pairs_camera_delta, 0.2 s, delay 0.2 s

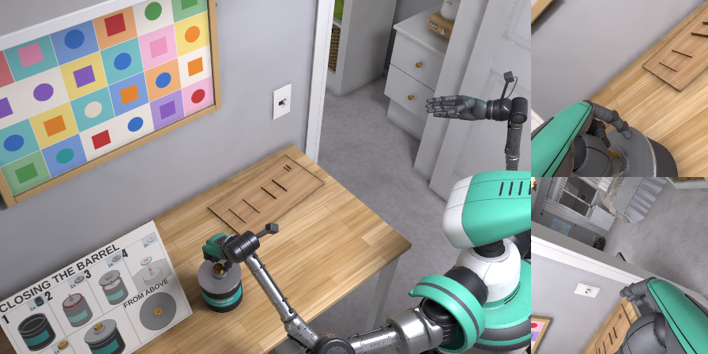R 528 -210 1709, -96 19 -18, -24 -37 90, 96, tips 15 -12 123, 21 106 124, 4 106 125, -13 107 122, -28 104 102. L -106 227 1511, -2 69 73, 59 59 -55, 5, tips 5 -32 125, 30 -62 125, 7 -44 74, -10 -41 67, -21 -40 60. Base. Camera 1394, 1 -69 -72

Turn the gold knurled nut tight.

R: position x=-1 y=+0 z=-1 rotation rx=+0.0 ry=+0.0 rz=+0.0 | L: position x=-2 y=+2 z=+0 rotation rx=+0.0 ry=+0.0 rz=-0.1 grip=+3 thumb thumb_x=+12 thumb_y=+0 thumb_z=-1 index index_x=-14 index_y=+1 index_z=-1 middle middle_x=+0 middle_y=+0 middle_z=-1 ring ring_x=+0 ring_y=+0 ring_z=+0 little little_x=+0 little_y=+0 little_z=+0 | base forward=+0 left=+0 turn_left=+0.0
